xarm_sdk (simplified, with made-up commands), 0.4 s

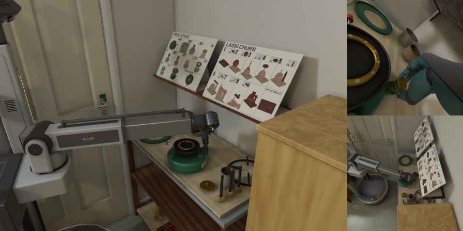R 822 -16 117, 16 8 -98, 15 98 11, 22, tips 15 22 122, 24 60 122, 6 60 123, -8 29 64, -17 31 56. Base. Camera 290 -1097 845, 28 86 -43, 95 -33 -3
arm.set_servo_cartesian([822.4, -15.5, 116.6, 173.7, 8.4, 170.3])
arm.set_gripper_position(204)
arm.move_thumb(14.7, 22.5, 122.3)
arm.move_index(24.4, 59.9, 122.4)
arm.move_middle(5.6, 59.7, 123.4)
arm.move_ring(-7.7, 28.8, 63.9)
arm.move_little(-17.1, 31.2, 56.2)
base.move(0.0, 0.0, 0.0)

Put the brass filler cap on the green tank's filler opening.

arm.set_servo_cartesian([822.4, -16.2, 113.6, 173.4, 9.5, 170.2])
arm.set_gripper_position(68)
arm.move_thumb(14.8, 38.6, 118.2)
arm.move_index(23.4, 54.9, 121.3)
arm.move_middle(5.4, 50.9, 119.6)
arm.move_ring(-7.9, 29.1, 62.9)
arm.move_little(-16.6, 31.3, 56.8)
base.move(0.1, 0.0, 0.0)
